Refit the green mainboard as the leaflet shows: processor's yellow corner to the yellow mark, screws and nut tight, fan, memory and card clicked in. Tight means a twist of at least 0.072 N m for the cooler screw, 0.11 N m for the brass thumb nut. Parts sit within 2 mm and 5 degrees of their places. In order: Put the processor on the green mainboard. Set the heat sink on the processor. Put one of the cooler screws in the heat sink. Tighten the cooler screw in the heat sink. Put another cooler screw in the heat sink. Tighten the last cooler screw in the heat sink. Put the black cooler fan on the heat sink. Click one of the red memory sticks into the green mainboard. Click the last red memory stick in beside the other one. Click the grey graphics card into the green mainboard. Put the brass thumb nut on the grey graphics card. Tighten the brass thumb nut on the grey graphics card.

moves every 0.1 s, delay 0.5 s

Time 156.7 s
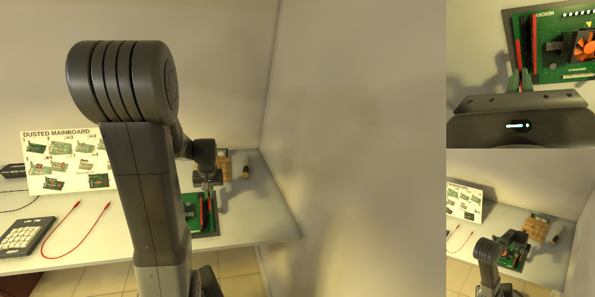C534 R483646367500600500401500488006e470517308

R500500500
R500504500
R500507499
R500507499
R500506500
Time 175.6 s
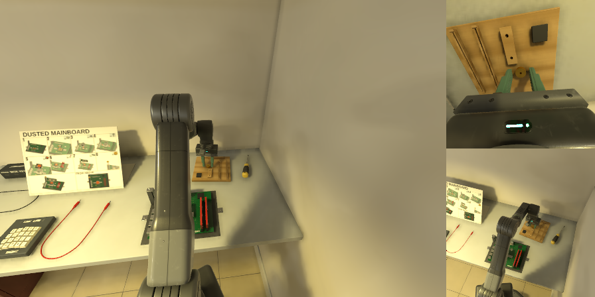C535 R477660438500600500400500505035e466549362

hold
hold
hold
hold
hold
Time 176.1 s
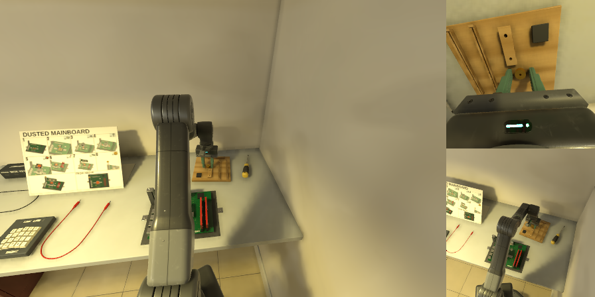C535 R477661438500600500400500504035e466550363

hold
R500499499500500500494
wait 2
R497482496500498500500
R493464492500493500500
R483454481501478500500
R473455471500462499500
R468464466500451499500
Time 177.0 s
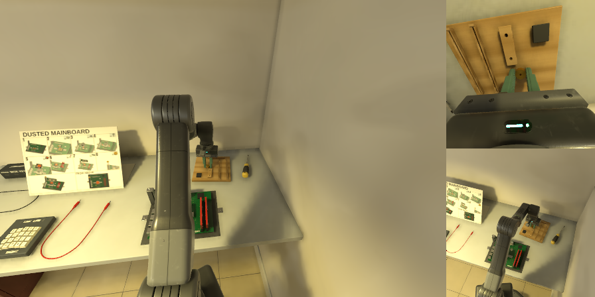C535 R477661439500600500400500504022e466550363

R468475465499446500500
R470483467499444500500
R471487469500443500500
R472491470500442500500
R473492471499442500500
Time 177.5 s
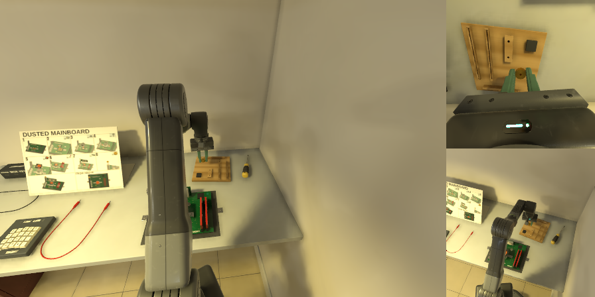C535 R469642430500600501407501463022e462536347

R474494471499443500500
R474495471500443500500
R473495471500443501500
R473496470500443501500
R472497469500442500500
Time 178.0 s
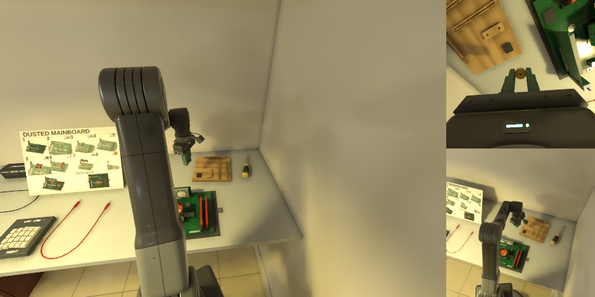C535 R453635412500600500489500401022e457527332

R470497468500442500500
R467498465499443500500
R467500464499447500500
R475506471500461501500
R484511482500477501500
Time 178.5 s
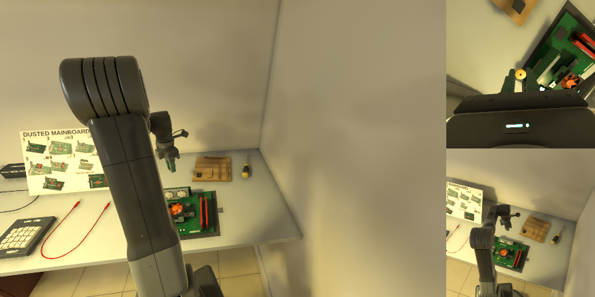C535 R438633397500600500583500444022e454522320

R493508492500490500500
R498503497500497500500
hold
hold
hold
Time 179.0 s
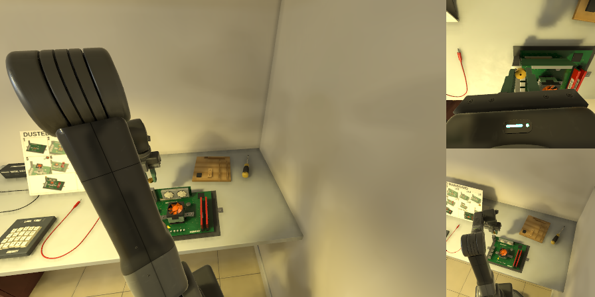C534 R423634380500600501595500530022e451520312

hold
R501499500
R501500500
R501500500
hold
hold
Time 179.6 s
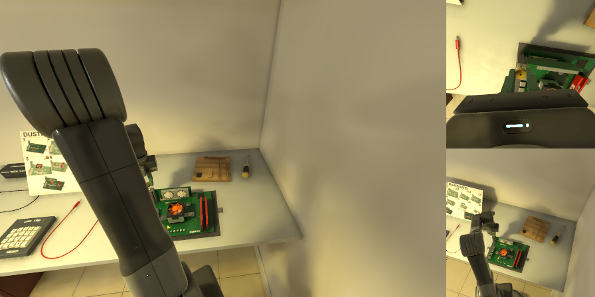C535 R422636379500600500594500535022e451520312

R501503500
R501507500
R500508500
R500506499
hold
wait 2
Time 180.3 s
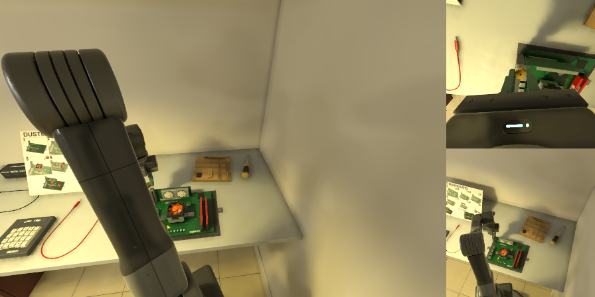C535 R422637379500600500594500535022e450521313

R500501500
R500503500
R501503499
hold
R501501499
hold
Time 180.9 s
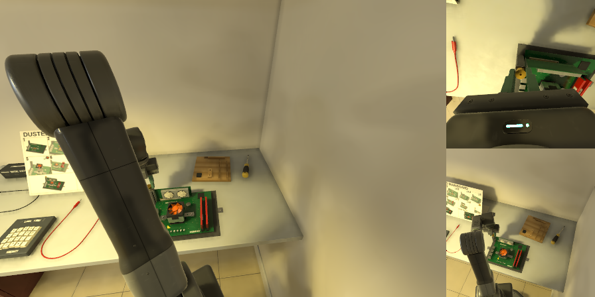C535 R422639379500600500594500535022e449521314

hold
R501501499500525500500
R501500500500549500500
R501500500500558500500
R500500500500559500500
R500500500500559500500
R500500500500558500500
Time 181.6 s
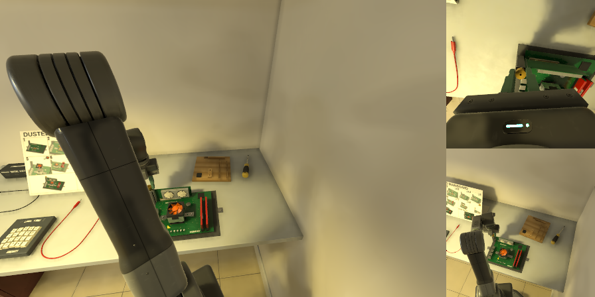C535 R422640379500600500595500531022e449521314

R500500500500558500500
R500500500501558500500
R500500500501558500500
R500500500500559500500
R500500500500559501500
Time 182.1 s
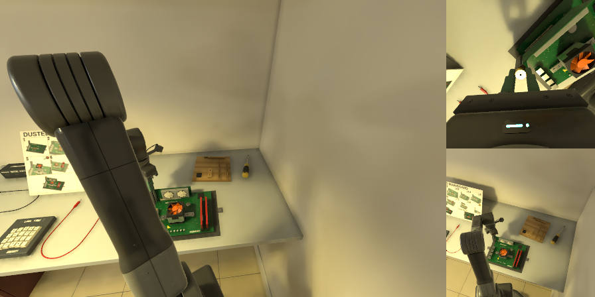C535 R422640380500600500571500430022e449521315

R500500500501558500500
R500500500500558500500
R500500500500559500500
R500500500501559500500
R500500500501558500500
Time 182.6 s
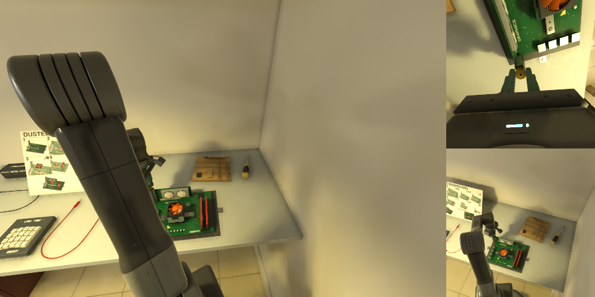C535 R422640379500600500469500405022e449521315

R500500500500558500500
R500500500500558500500
R501500500500558500500
R501500500501559500500
R501500500501559500500
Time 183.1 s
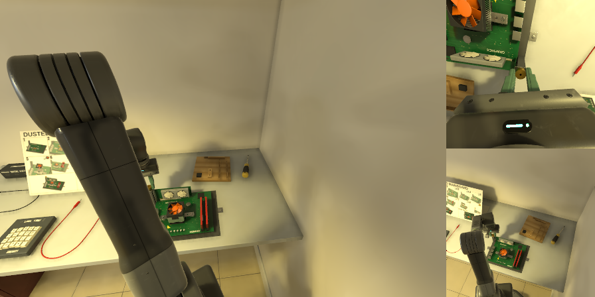C535 R422640379500600500401500484022e449521315

R501500500500558500500
R501500500500558500500
R501500500501559500500
R501500500501559500500
R501500500500554500510
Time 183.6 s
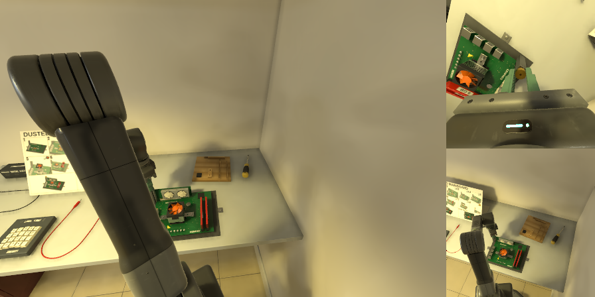C535 R422640379500600500442500581022e449521315

R501500500500534500509
hold
hold
hold
hold
